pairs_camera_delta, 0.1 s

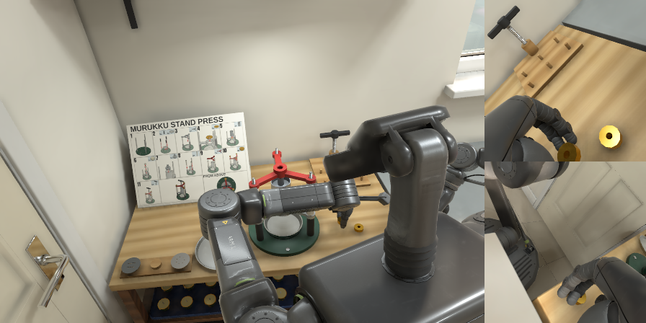R 506 193 910, 11 81 57, -85 37 -37, 44, tips 15 17 124, 23 76 125, 6 76 125, -10 40 66, -21 39 59. L 302 176 997, 11 81 58, -20 59 -79, 20, tips 15 -28 124, 24 -63 125, 6 -64 125, -10 -41 57, -22 -41 52. Base. Camera 794, -11 -81 -58

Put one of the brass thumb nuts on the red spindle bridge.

R: position x=+0 y=+0 z=+0 grip=+1 thumb thumb_x=+0 thumb_y=+0 thumb_z=+0 index index_x=+0 index_y=-1 index_z=+0 middle middle_x=+0 middle_y=+0 middle_z=+0 ring ring_x=-1 ring_y=+0 ring_z=+0 little little_x=+0 little_y=+0 little_z=+0 | L: position x=-12 y=-46 z=-11 rotation rx=-0.4 ry=-2.7 rz=-1.9 grip=-15 thumb thumb_x=+1 thumb_y=-14 thumb_z=-4 index index_x=-1 index_y=+7 index_z=-2 middle middle_x=+0 middle_y=+8 middle_z=-3 ring ring_x=-1 ring_y=-1 ring_z=-1 little little_x=+0 little_y=+0 little_z=+0 | base forward=+0 left=+0 turn_left=+0.0
